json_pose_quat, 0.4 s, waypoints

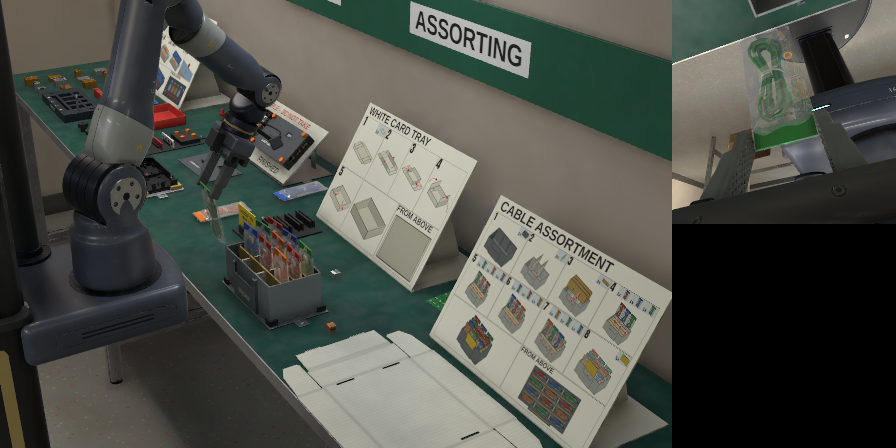R 302 127 235, -51 5 -86, -3 -100 -4, 55. Base. Camera -359 -1503 1000, 45 78 -44, 86 -51 0
{"arm": {"position": [0.302, 0.127, 0.235], "rotation": [0.025, -0.965, 0.011, 0.263], "gripper": 0.055}, "base": [0.000, 0.000, 0.000]}

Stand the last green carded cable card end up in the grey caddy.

{"arm": {"position": [0.357, 0.034, 0.229], "rotation": [0.011, -0.931, 0.029, 0.364], "gripper": 0.053}}
